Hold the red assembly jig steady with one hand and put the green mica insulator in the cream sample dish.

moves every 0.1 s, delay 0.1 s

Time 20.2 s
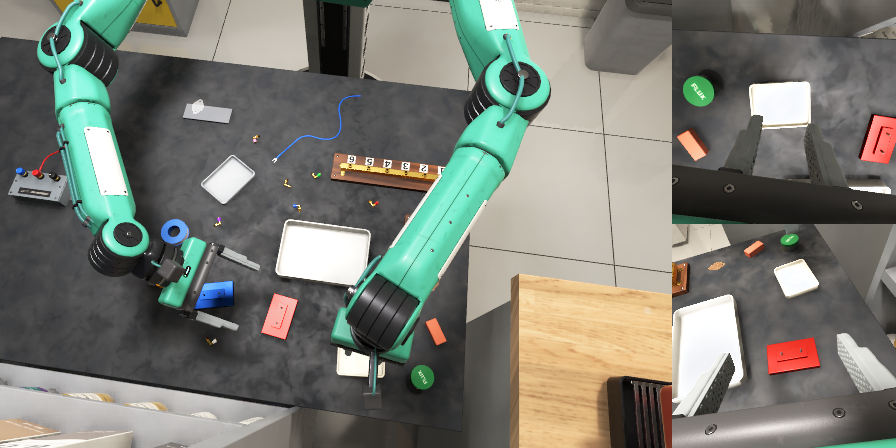C570 R457693285578559477472500404096e383657386 L508693261496599485404500528040e559639350

hold
hold
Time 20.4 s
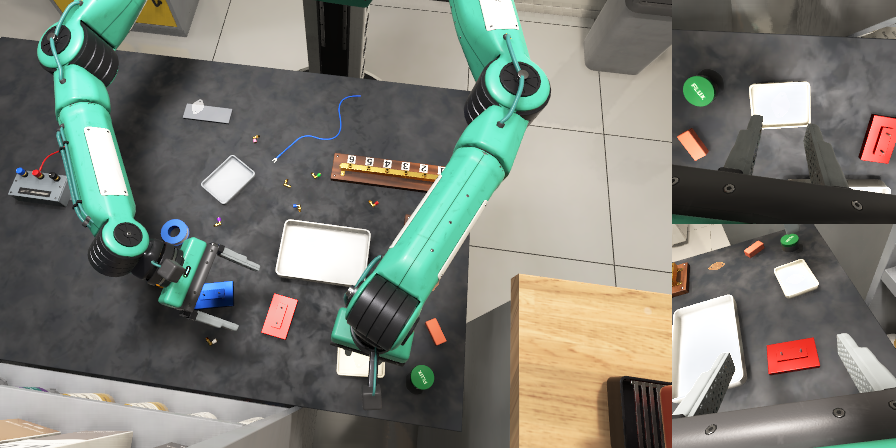C570 R457693285578559477472501404096e383657386 L508693261496599485404500528040e559639350

hold
hold
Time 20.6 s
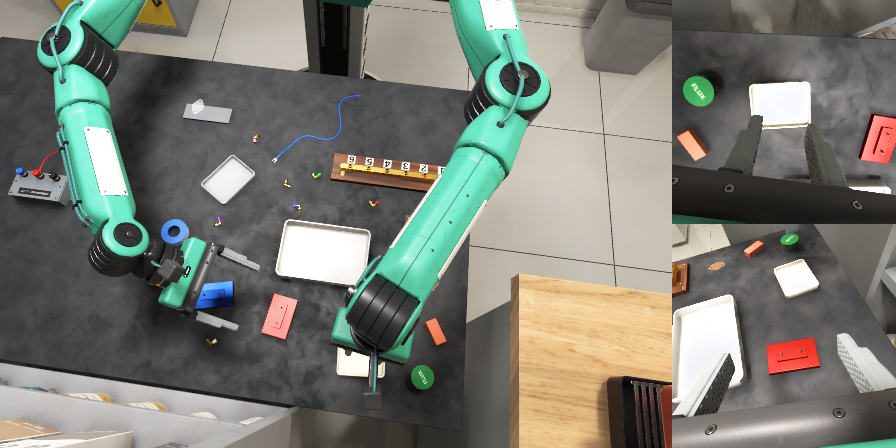C570 R457693285578559477471501404096e383657386 L508693261496599485404500528040e559639350

done
